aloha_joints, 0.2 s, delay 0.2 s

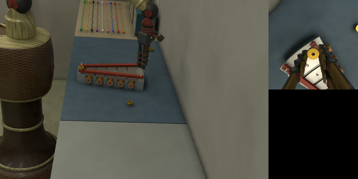R joints 13 33 22 69 0 55 -163, 712 -153 147, 0 0 -100, -50 -86 0, 27. Torso joints 279. Base. Camera 657 -1738 935, 1 86 -51, 99 4 10
[0.224, 0.577, 0.392, 1.207, 0.005, 0.964, -2.842, 0.21, 0.279, 0.000, 0.000, 0.000]

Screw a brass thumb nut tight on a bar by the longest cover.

[0.233, 0.605, 0.419, 1.214, 0.017, 0.904, -2.858, 0.14, 0.279, 0.000, 0.000, 0.000]
